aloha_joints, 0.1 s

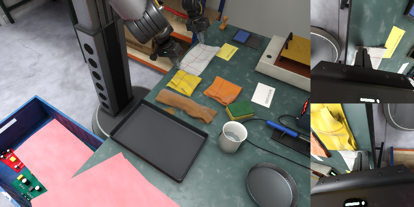R joints 41 -7 -130 77 -17 -60 -120, 276 79 23, 39 24 -89, -91 1 -40, 2. L joints 35 44 -121 99 12 -58 11, 290 313 24, 37 9 -92, 93 -1 37, 2. Torso joints 944. Base. Camera 637 -634 741, -35 51 -79, 83 56 0
[0.618, 0.766, -2.104, 1.725, 0.212, -1.013, 0.197, 0.02, 0.722, -0.127, -2.275, 1.341, -0.294, -1.039, -2.099, 0.01, 0.944, 0.000, 0.000, 0.000]

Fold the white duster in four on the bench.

[0.603, 0.770, -2.016, 1.730, 0.025, -1.036, 0.284, 0.15, 0.720, -0.124, -2.265, 1.343, -0.303, -1.030, -2.098, 0.11, 0.944, 0.000, 0.000, 0.000]
